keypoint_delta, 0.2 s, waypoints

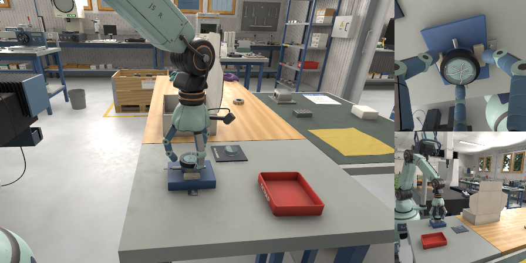R -9 312 522, 0 100 0, -60 0 -80, 68, tips 0 -42 146, 36 21 147, -36 21 146. Base. Camera 376, 1 41 91, 100 -2 0

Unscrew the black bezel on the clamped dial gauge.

R500500500506500501494500499t500499500i501500500m499500500 B500500500
